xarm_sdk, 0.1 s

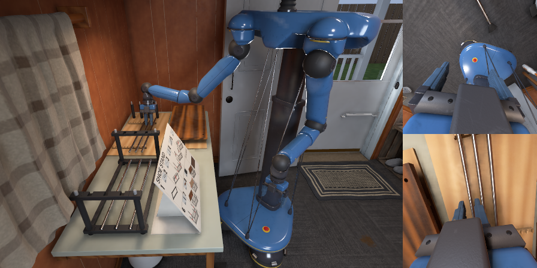R 472 -598 869, 16 21 -96, 79 -62 0, 23. L 232 231 713, 0 0 -100, 10 -100 0, 94. Base. Camera 995 657 1549, -52 -69 -50, -79 61 -1
right.set_servo_cartesian([471.5, -597.7, 868.6, -180.0, -15.3, 52.0])
right.set_gripper_position(211)
left.set_servo_cartesian([231.7, 231.0, 712.7, -180.0, 0.2, 5.6])
left.set_gripper_position(850)
base.move(0.0, 0.0, 0.0)

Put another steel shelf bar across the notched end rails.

right.set_servo_cartesian([472.3, -597.1, 864.0, -180.0, -15.3, 52.0])
left.set_servo_cartesian([231.7, 231.1, 712.6, -180.0, 0.2, 5.6])
base.move(0.0, -0.1, 0.0)
